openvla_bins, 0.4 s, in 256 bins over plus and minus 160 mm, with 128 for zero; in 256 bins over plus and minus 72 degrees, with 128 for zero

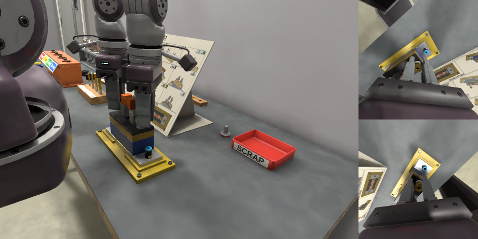R -74 -3 484, -7 90 42, -13 41 -90, 24. L -160 -43 559, -6 90 42, 12 -41 90, 22. Base. Camera 317, 6 -91 -42

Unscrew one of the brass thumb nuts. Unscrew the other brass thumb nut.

126 130 124 124 189 157 105 131 126 133 124 189 156 100 128 128 128
